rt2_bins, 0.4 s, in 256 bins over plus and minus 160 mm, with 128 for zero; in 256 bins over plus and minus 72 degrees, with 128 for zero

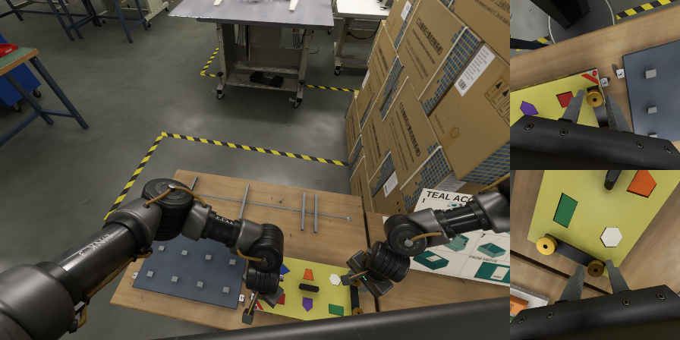R 257 -341 49, 0 0 -100, 90 43 0, 40. L 257 -40 48, 0 0 -100, 70 71 0, 40. Base. Head -6 52. Camera 126 -8 816, 62 -6 -78, -10 -100 0

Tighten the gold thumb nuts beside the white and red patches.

0 128 128 127 128 128 128 162 128 128 128 128 128 128 163 128 128 128 128 128
